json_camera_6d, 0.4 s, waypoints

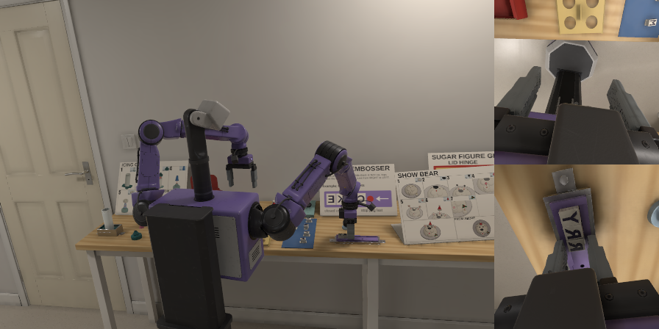R 440 296 1675, 10 95 28, 22 -30 93, 31. L -18 80 1629, 10 95 29, 92 2 -38, 94. Base. Camera 837, -9 -95 -29
{"right": {"position": [0.440, 0.296, 1.675], "rotation": [-0.971, 0.027, 0.238, 0.219, -0.299, 0.929], "gripper": 0.031}, "left": {"position": [-0.018, 0.080, 1.629], "rotation": [0.373, -0.301, 0.877, 0.923, 0.024, -0.385], "gripper": 0.094}, "base": [0.000, 0.000, 0.000]}

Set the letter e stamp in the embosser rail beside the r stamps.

{"right": {"position": [0.440, 0.285, 1.672], "rotation": [-0.971, 0.027, 0.238, 0.219, -0.299, 0.929], "gripper": 0.036}, "left": {"position": [-0.018, 0.080, 1.630], "rotation": [0.373, -0.301, 0.877, 0.923, 0.023, -0.385], "gripper": 0.094}, "base": [0.000, 0.000, 0.000]}
